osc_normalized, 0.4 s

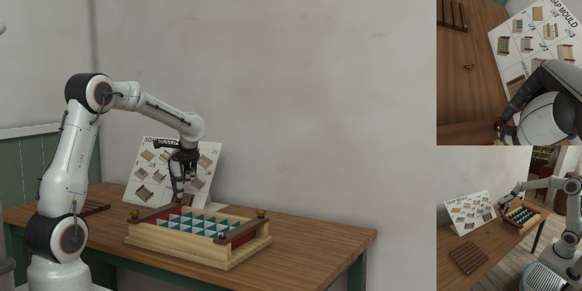R 647 111 119, 1 3 -100, 62 78 3, 1, tips 19 50 177, 23 82 178, 9 62 106, -14 57 94, -31 55 84. Base. Camera -618 -958 558, 81 57 -16, 57 -82 -2

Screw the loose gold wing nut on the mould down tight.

[0.004, 0.000, -0.001, -0.002, -0.011, -0.460, 1.00, 0.011, 0.009, -0.005, 0.000, 0.000, 0.000, 0.000, 0.000, 0.000, 0.000, 0.000, 0.000, 0.000, 0.000, 0.000, 0.000, 0.000, 0.000]
